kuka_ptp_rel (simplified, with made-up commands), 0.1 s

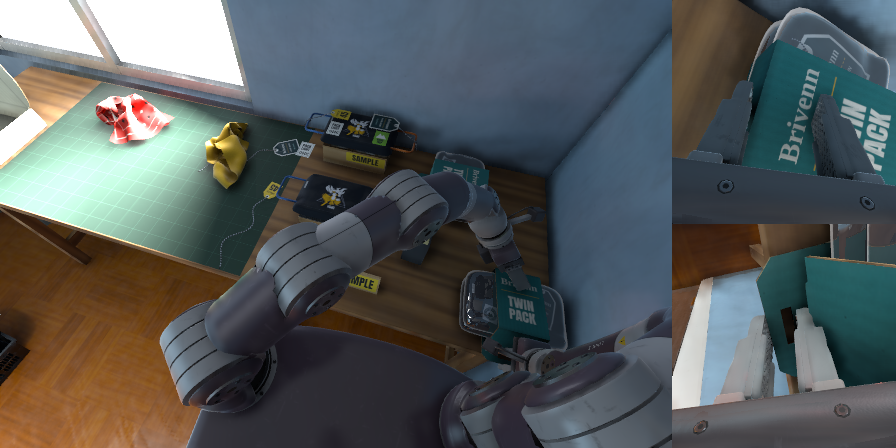R joints 51 -4 80 108 138 19 -98, 227 -319 12, 28 0 -96, 96 -3 28, 21. L joints -43 63 15 54 61 46 103, 398 -317 89, -22 -65 -73, -93 -10 36, 47. Torso joints 694. Base. Camera 9 14 776, 53 13 -84, 23 -97 0

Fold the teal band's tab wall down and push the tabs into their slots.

R: GRIP(20.8)
L: PTP_REL {A1 -0.07, A2 -0.50, A3 0.40, A4 0.50, A5 0.36, A6 -0.23, A7 -0.45}
L: GRIP(46.4)
